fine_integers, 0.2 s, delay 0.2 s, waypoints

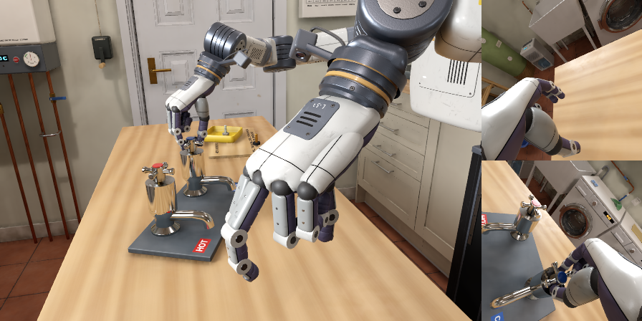R 668 -94 131, 0 1 -100, 96 29 0, 11, tips 15 27 125, 15 64 126, 6 44 74, -10 41 66, -22 39 59. L 634 391 172, 0 0 -100, -96 -29 0, 77, tips 15 -1 125, 24 -93 126, 6 -93 125, -10 -41 66, -21 -39 60. Base. Camera 742 671 368, -22 -91 -35, -97 25 -4
66837,-9381,13074,-18764,-25180,-89,1130,1492,2742,12478,1499,6351,12623,623,4392,7383,-996,4076,6589,-2168,3944,5904,63378,39075,17216,25171,-18730,-11,7700,1487,-104,12472,2389,-9274,12558,611,-9335,12477,-1003,-4050,6570,-2109,-3923,5951,0,0,0

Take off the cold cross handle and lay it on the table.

66808,-9388,13078,-18655,-25263,55,0,1542,3447,12334,1602,5668,12441,616,4397,7398,-999,4075,6555,-2145,3946,5909,63387,39100,17191,25173,-18737,-14,7711,1483,-102,12468,2388,-9362,12556,605,-9386,12545,-1006,-4050,6566,-2078,-3926,5968,-2,-2,-1
